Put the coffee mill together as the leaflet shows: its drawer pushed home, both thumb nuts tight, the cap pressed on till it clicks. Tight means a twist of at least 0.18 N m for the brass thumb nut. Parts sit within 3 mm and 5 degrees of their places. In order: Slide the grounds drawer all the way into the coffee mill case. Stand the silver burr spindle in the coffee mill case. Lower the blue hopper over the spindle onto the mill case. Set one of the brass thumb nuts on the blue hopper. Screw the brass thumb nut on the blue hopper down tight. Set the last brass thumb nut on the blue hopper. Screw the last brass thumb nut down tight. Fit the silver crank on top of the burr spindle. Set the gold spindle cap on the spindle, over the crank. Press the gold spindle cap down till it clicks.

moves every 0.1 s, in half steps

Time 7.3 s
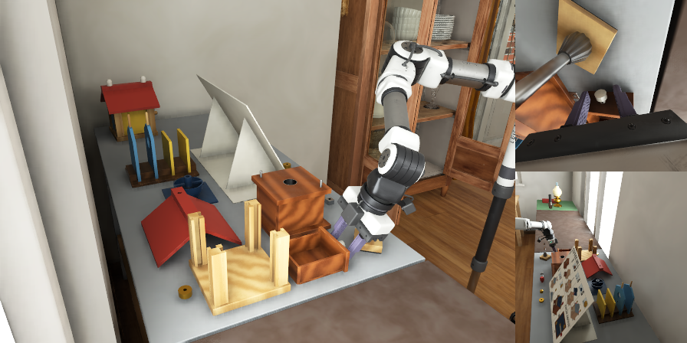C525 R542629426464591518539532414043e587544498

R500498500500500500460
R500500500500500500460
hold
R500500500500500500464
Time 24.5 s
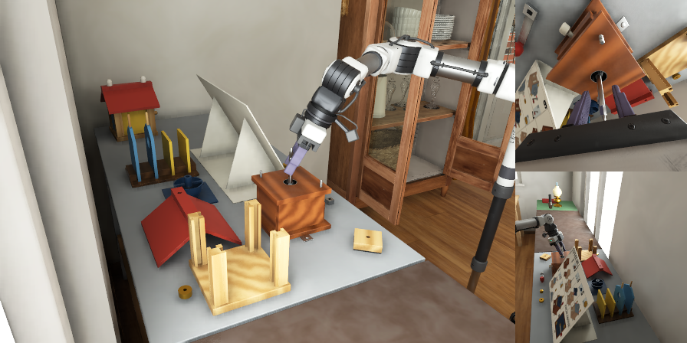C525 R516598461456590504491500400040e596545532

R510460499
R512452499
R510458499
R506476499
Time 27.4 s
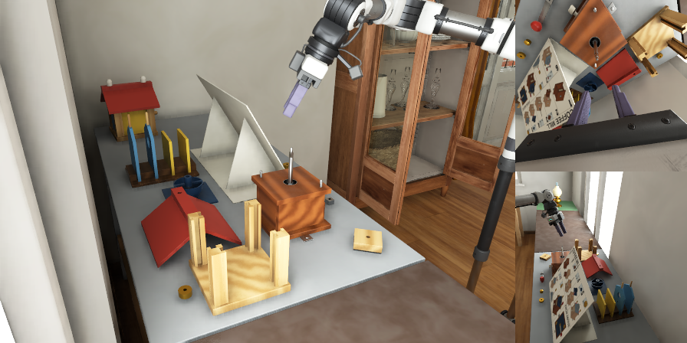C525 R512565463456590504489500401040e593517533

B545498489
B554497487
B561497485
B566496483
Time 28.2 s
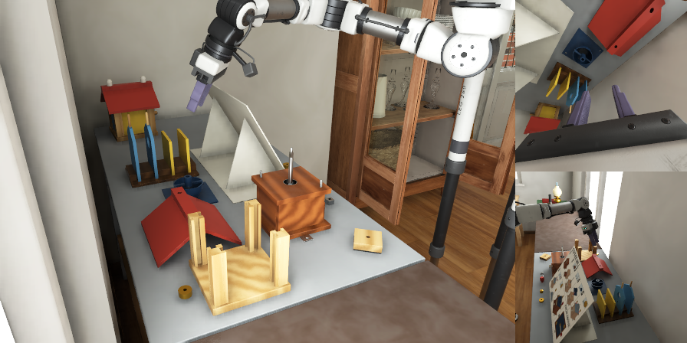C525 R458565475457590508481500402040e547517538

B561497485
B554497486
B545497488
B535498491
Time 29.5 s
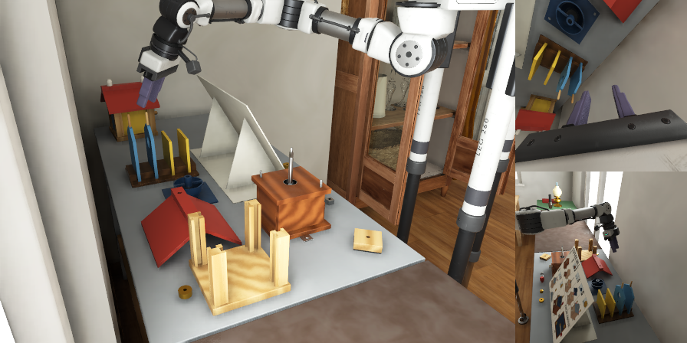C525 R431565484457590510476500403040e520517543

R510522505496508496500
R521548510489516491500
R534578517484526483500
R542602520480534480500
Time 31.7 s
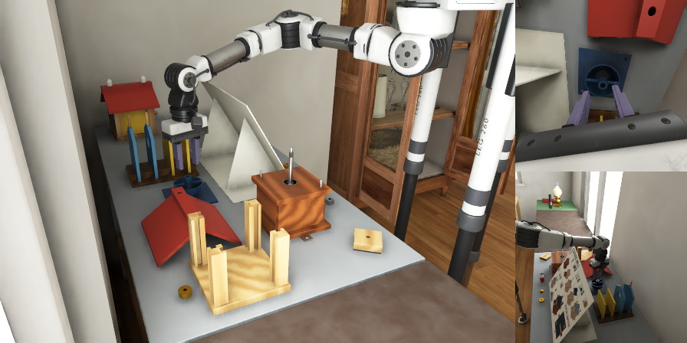C525 R452611493500600500427500431040e521529547

hold
hold
R500516500500498500500
R498532498500496500500
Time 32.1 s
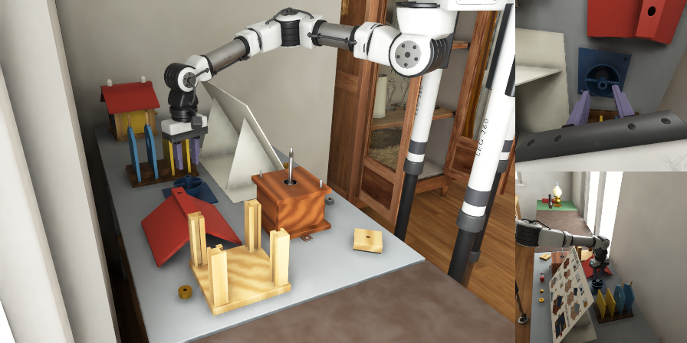C525 R452611493500600500428500431040e520529547

R498540498500494500500
R498536498
R498530498
R500524500
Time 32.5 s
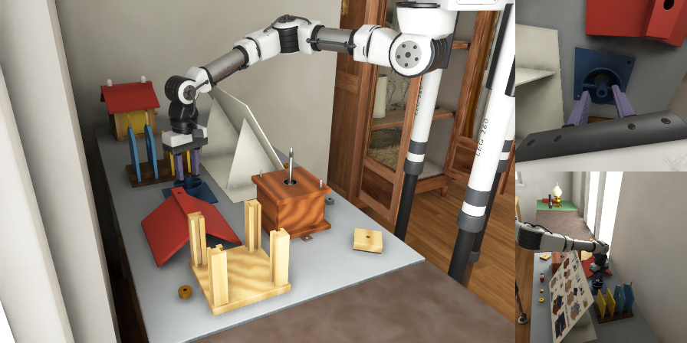C525 R451619492500600500430500429040e519533546

R500516500
hold
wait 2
R500500500500500500460
hold
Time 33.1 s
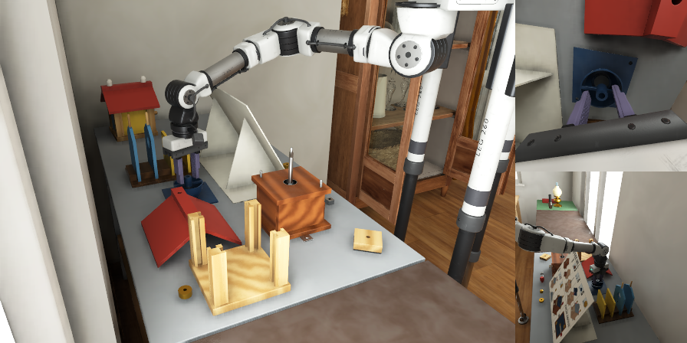C525 R451621492500600500430500429040e519534546

hold
hold
hold
hold
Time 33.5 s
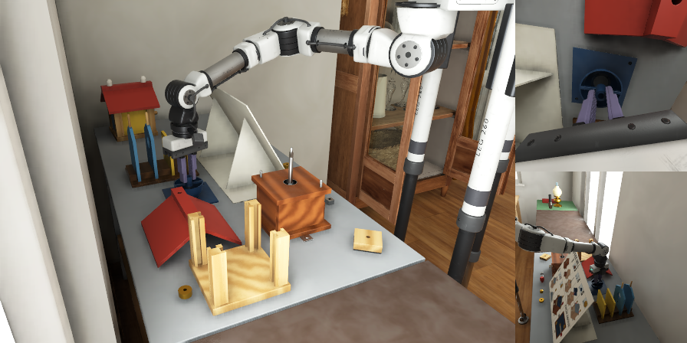C525 R451621492500600500430500429019e519534546

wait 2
R500490500
R500474500
R500462500
R500460500
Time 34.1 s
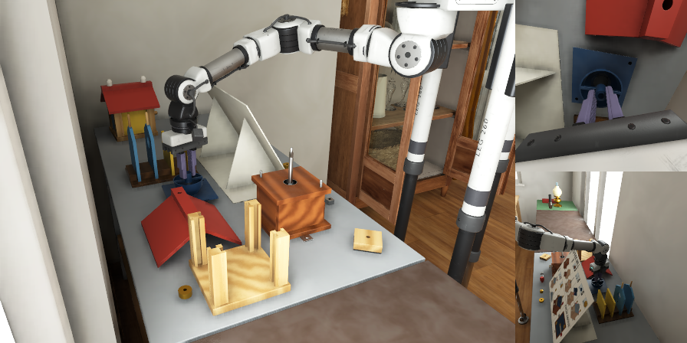C525 R451617492500600500430500429019e520532546

R500472500
R500486500
R500496500
hold
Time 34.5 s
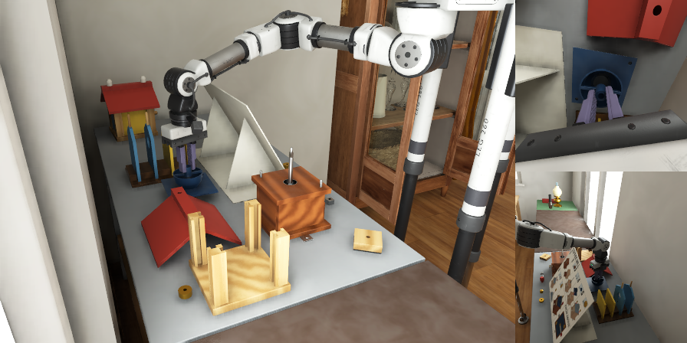C525 R451614492500600500430500429019e520530546

hold
R500476498
R500452496
R501422492500498500500
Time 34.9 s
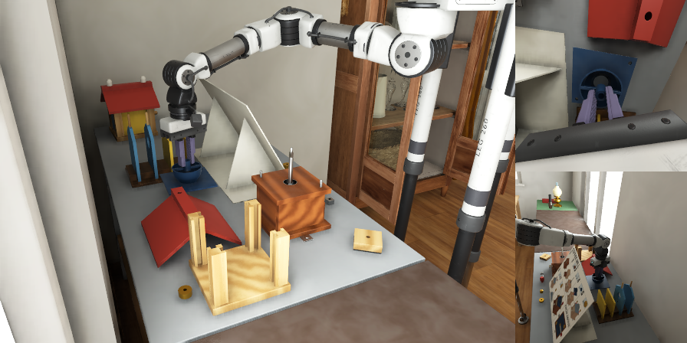C525 R451607492500600500430500429019e520527546

R505406484500496500500
R515400465500490500500
R529406441500482500500
R541418422500474500500
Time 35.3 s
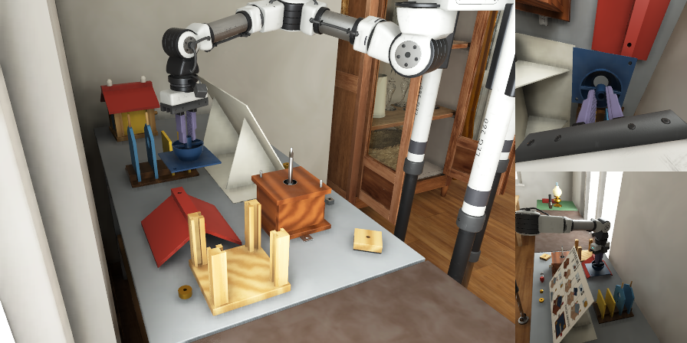C525 R455588483500600500437500423019e521517545

R546426413500470498500
R550430409500468498500
R552430409500466500500
R560434412500460500500
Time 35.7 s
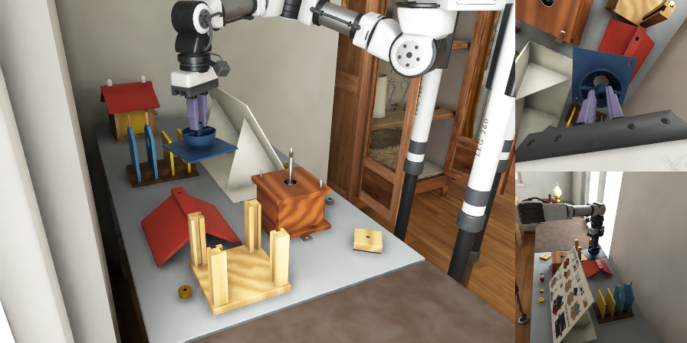C525 R466573465500600500457500410019e519510539

R569438421500454500500
R581454442500444498500
R589468464500438498500e501516514
R591484486500434498500e505530528
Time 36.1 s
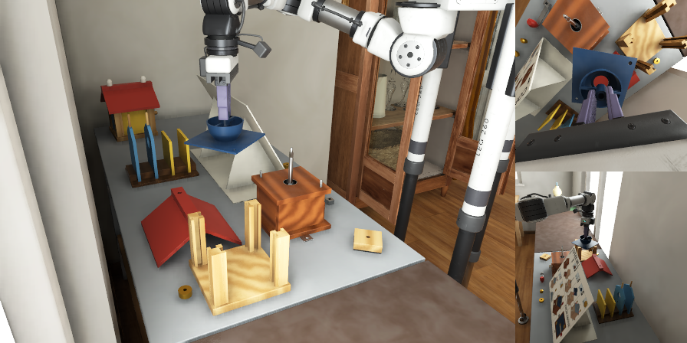C525 R483565454500600500497500400019e519507537

R590494500500434500500
R589500508500434500500
R587502510500436498500
R581506513500442498500
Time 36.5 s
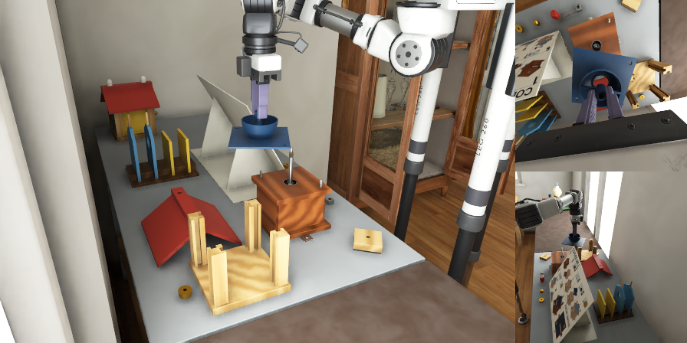C525 R501565456500600500542500409019e522511543

R572510518500448498500
R566514520500456500500e523504530
R560516521500462500500e525500530
R550516520500470500500e520506526
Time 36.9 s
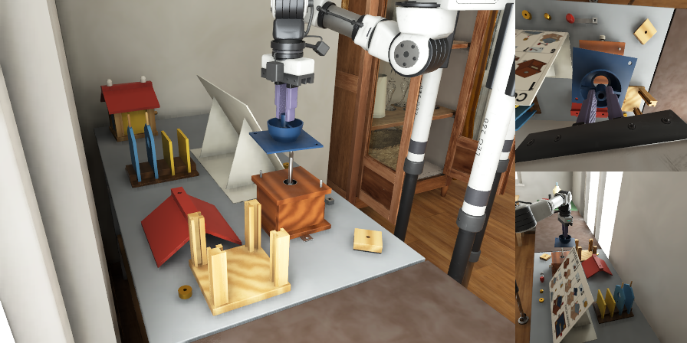C525 R515568460499600500568500426019e526513549

R537512515498478498500e514516521
R521506508500488498500
R506502503
hold
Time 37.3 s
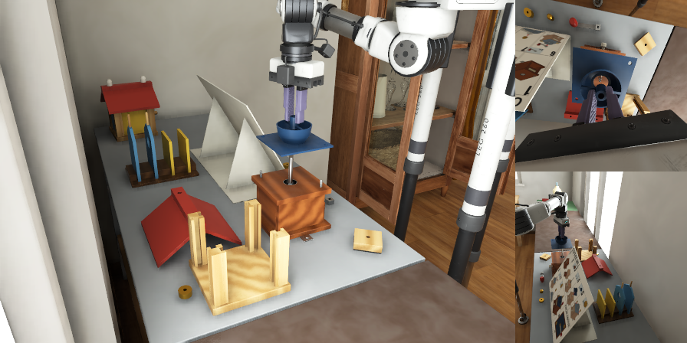C525 R518569462500600500573500432019e528515552

hold
R498514502498500502500
R496532502
R496544502
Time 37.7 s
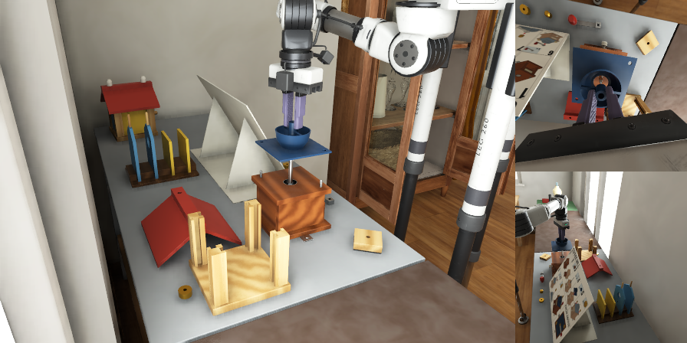C525 R518574462499600499573500432019e528516553

R498550500
R500556500
R500558500
R498550500
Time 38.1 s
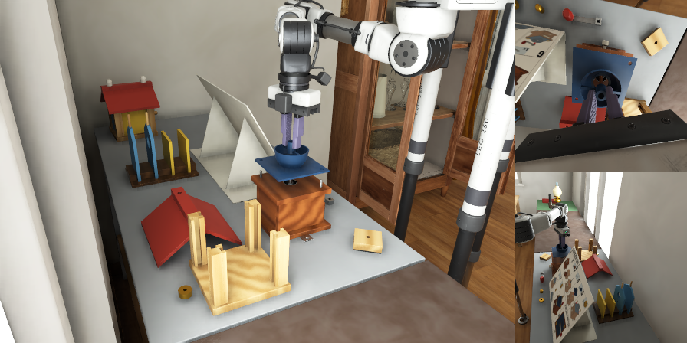C525 R517585462499600499573500432019e526522553

R500538500
R500520500
hold
hold
hold
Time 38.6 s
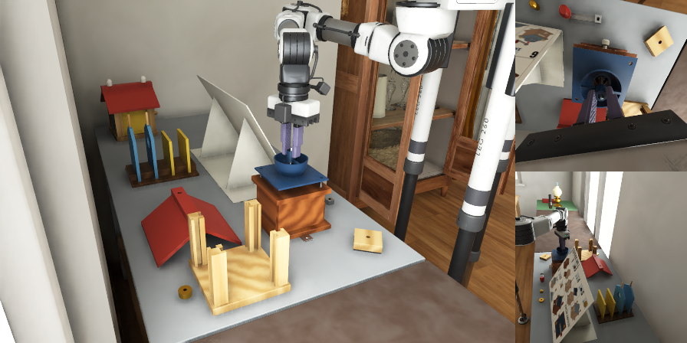C525 R517589462499600499573500432019e526524553

R500510500
R500520498502500500500
R502524498
R500520498
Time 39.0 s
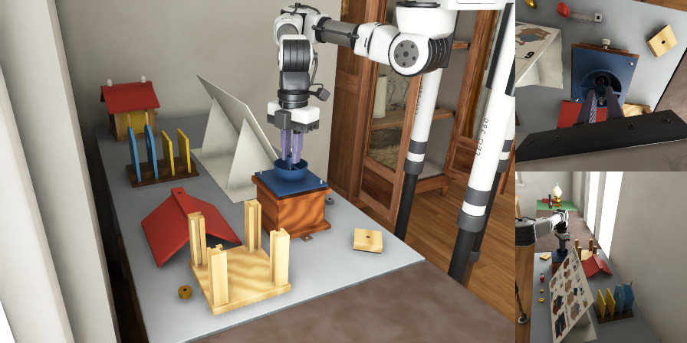C525 R517593462499600500573500432019e525526552

R502512500
hold
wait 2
R500502500500500500518
hold
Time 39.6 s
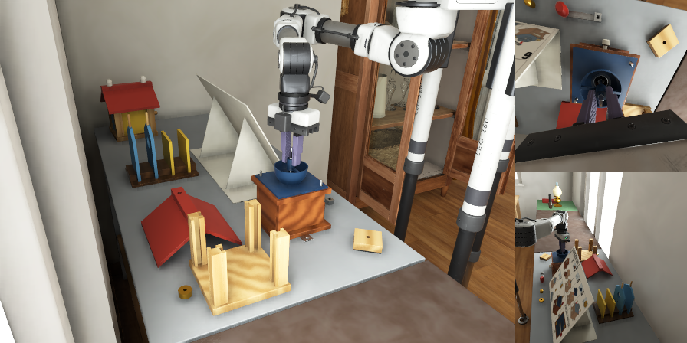C525 R517594462499600500573500432019e525526552

hold
hold
hold
hold
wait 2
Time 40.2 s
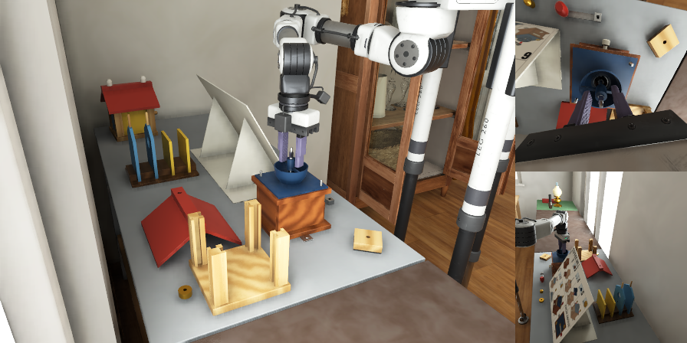C525 R518594462499600500573500432037e525527552

R500478500500500500504
R498454496
R484436481498502504500
R466436461495506509500
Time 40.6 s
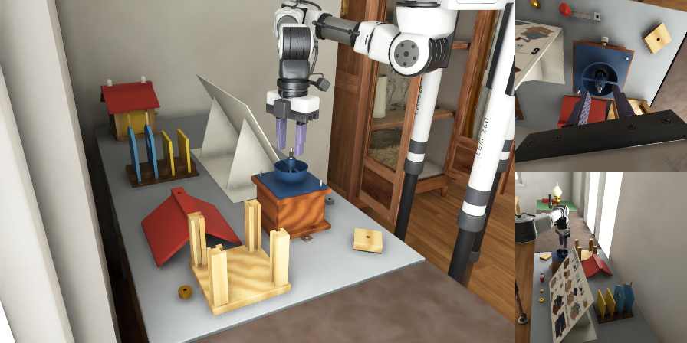C525 R515585459497600499573501431041e524523551

R440456431487512517500
R419480405484516522500
R410494394484518522500
R408498392486518517500
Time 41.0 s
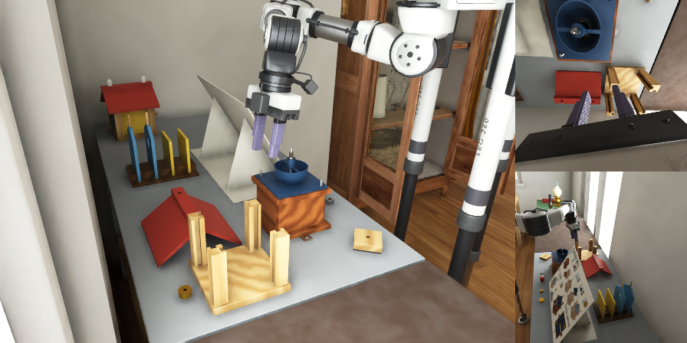C525 R499580440484598490564503423041e516520539

R410500394489518509500
R412500393496518500500
R414502397505518488500
R417502399510518479500
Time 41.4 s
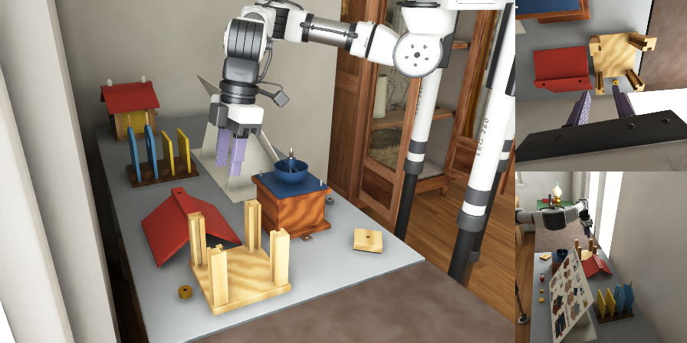C525 R482580419486599491554500416041e506521516

R425508408514516473500
R434514416515516470500
R443534427515514470500
R450562434516512472500
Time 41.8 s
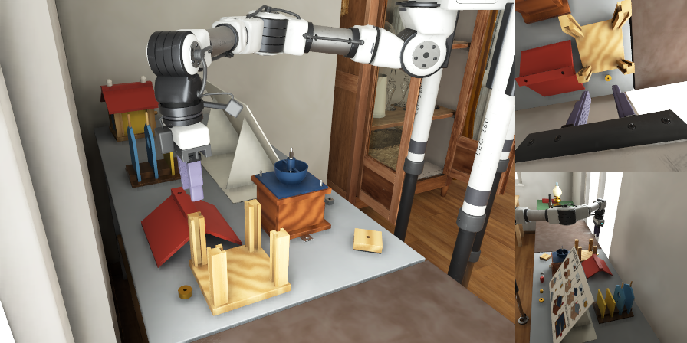C525 R469585402507600503544499410041e502525486

R459592449512508479500
R475616468507506487500
R489626489504502496500
R496622498
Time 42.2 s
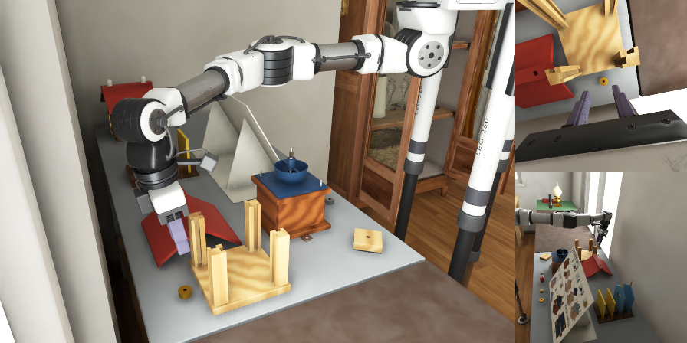C525 R465608396517598508541500409041e504538467

R498602500
R498574502
R498546502
R500520500
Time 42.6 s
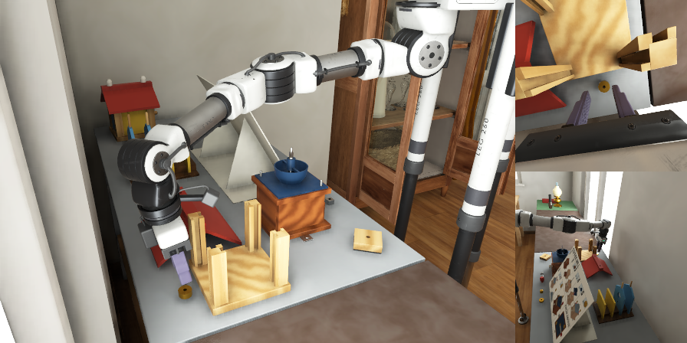C525 R464622396516598508542500409041e506547465

hold
R500500500
hold
R500506498500502500500
R499520494500504500500
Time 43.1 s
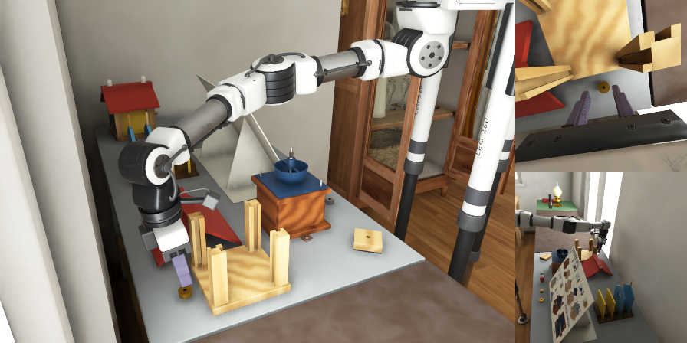C525 R465623396516598507541500409041e506547464

R499532492500506500500
R500536496
R502534500
R504530500
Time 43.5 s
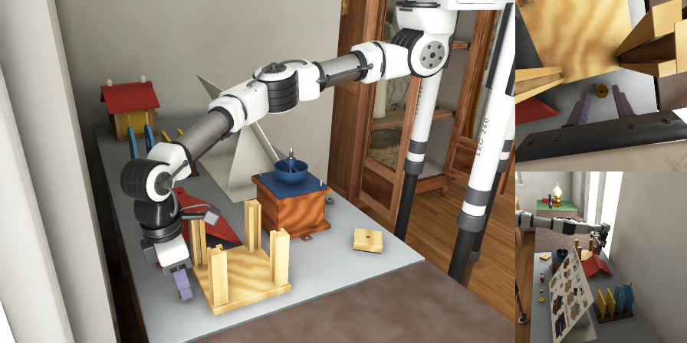C525 R465630395516598507539500408041e507551462

R502522500
hold
hold
hold
R500500500500500500460
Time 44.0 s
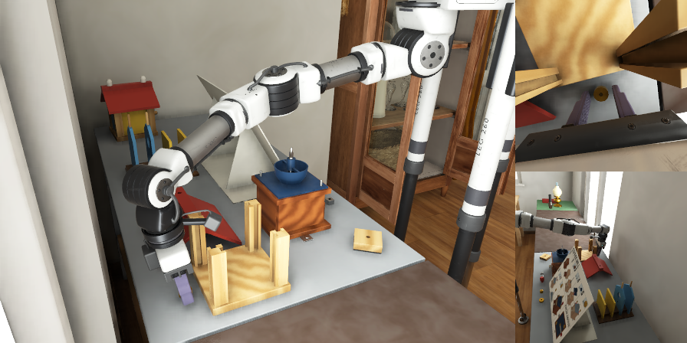C525 R465632395516598507539500408041e508552461

hold
hold
hold
hold
hold
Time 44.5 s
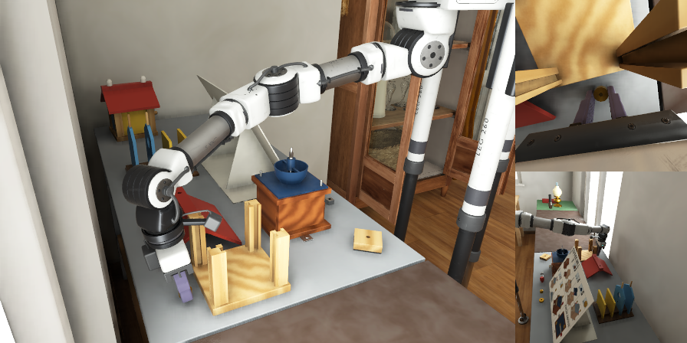C525 R465632395516598507539500408025e508552461

R500494500
R500478500
R500466500
R500464500
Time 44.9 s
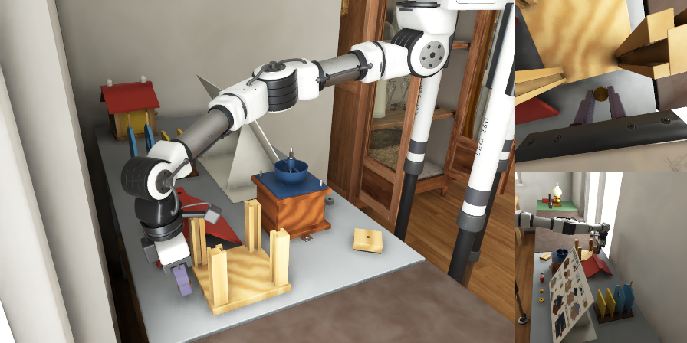C525 R465627395516598507539500408025e507550463

R500472500
R500484500
hold
hold
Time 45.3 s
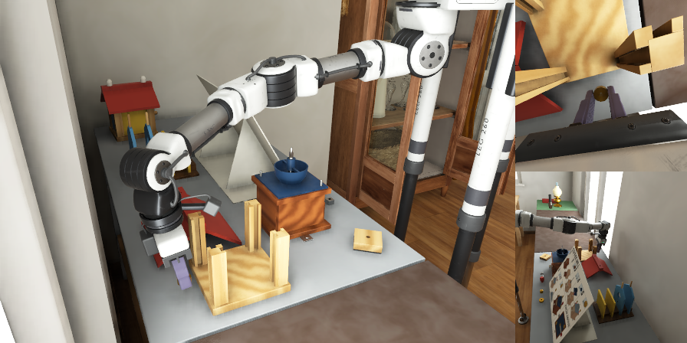C525 R465624395516598507539500408025e506548463

R500476500
R500450502
R500420504
R505404510498498502500
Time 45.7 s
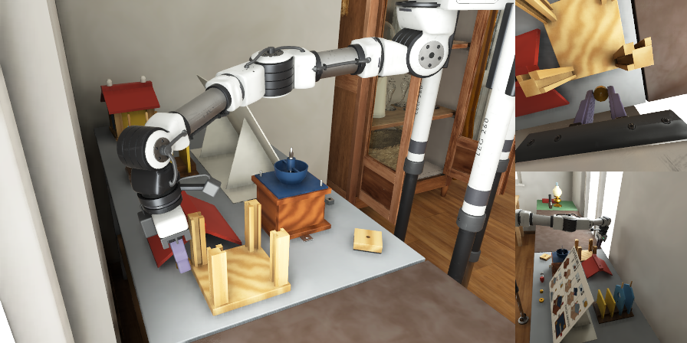C525 R465613395516599507539500408025e505544466

R510398525495494509500
R518408545493490515500
R526432568490486523500
R534456583487480529500
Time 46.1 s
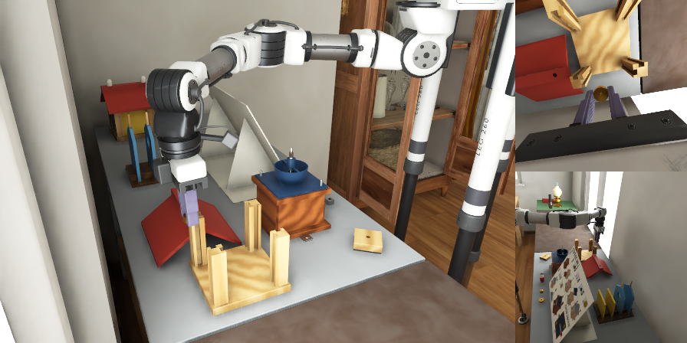C525 R469596406502600501546501411025e501532485

R543476601487476531500
R550490612489474529500
R557498621494472519500e538486655
R559502625501472506500e544496635
